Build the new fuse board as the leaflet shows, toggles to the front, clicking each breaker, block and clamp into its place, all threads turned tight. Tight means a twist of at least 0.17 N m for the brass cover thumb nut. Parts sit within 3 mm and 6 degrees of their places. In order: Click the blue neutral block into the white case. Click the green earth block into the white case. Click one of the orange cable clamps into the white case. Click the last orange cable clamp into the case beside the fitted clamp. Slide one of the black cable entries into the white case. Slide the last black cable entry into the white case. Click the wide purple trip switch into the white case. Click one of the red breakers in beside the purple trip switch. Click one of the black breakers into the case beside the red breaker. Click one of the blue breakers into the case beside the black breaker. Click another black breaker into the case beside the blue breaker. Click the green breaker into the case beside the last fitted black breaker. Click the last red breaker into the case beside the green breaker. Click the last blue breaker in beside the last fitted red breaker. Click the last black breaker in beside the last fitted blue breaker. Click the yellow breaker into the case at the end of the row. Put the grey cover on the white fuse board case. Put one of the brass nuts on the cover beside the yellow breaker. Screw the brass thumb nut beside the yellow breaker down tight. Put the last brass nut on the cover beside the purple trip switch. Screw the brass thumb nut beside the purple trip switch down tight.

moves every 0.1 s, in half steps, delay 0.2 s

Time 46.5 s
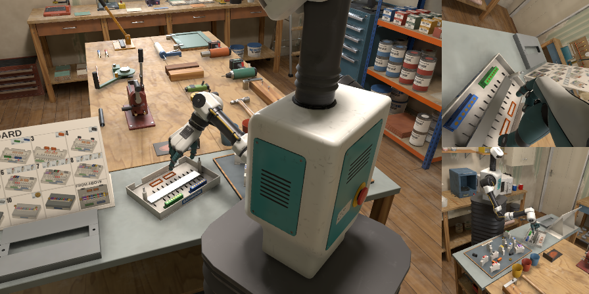C532 R461674512480596520430501429054t515500624i514594625m506543574r490540566l479539560e532647460

hold
hold
hold
hold
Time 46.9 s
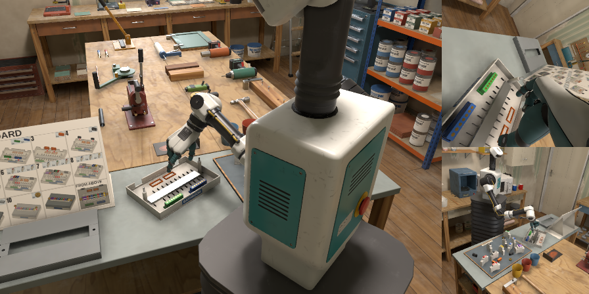C532 R461673509481596521430502429054t515500624i514594625m506543574r490540566l479539560e532646460

hold
hold
hold
R519498509500502500500t500510500i501491500
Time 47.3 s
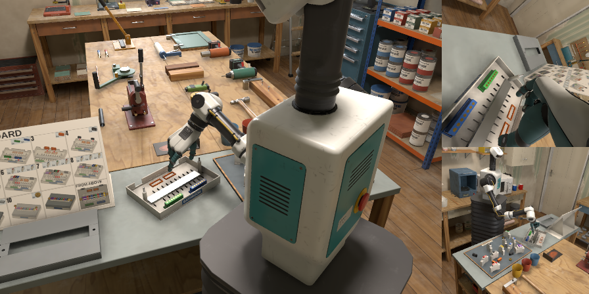C532 R461673510480596521430501429054t515500624i514594625m506543574r490540566l479539560e532647460

R540496518500504500500t500512500i501489500
R570496529500506497500t500511500i500489500
R590494537500508497500t500505500i500495500m500500499l500500499
R603494542500510497500t501518498i501482498m500500497r500501498l500501498
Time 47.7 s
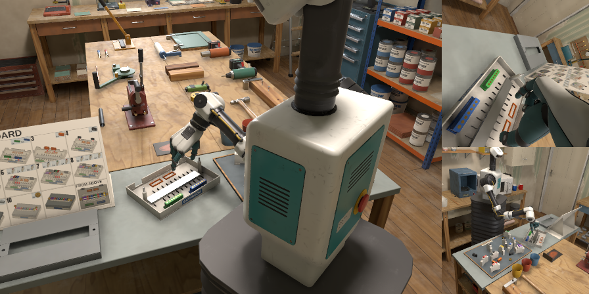C532 R464674511481596521429501430042t515507625i515586626m506543574r490540566l479539560e536647461

R610494547499512498500t500504500i500494500m500501500r499500500l500500499
R610494547498512497500t500497500i500503500m500500501r500500501l500500501
R611494549499512496500
R610494547500510497500
